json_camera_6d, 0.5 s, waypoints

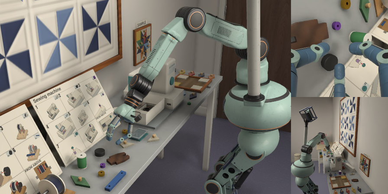R -134 169 1446, -46 88 -15, -87 -47 -13, 35, tips 0 -25 147, 22 12 147, -22 13 147. Base. Camera 817, 0 -92 -39
{"arm": {"position": [-0.134, 0.169, 1.446], "rotation": [0.182, -0.074, -0.980, -0.871, -0.475, -0.126], "gripper": 0.035, "thumb": [0.000, -0.025, 0.147], "index": [0.022, 0.012, 0.147], "middle": [-0.022, 0.013, 0.147]}, "base": [0.000, 0.000, 0.000]}

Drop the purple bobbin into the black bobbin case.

{"arm": {"position": [-0.157, 0.230, 1.415], "rotation": [-0.064, -0.261, -0.963, -0.865, -0.467, 0.184], "gripper": 0.034, "thumb": [0.000, -0.025, 0.147], "index": [0.022, 0.013, 0.147], "middle": [-0.022, 0.013, 0.147]}, "base": [0.000, 0.000, 0.000]}
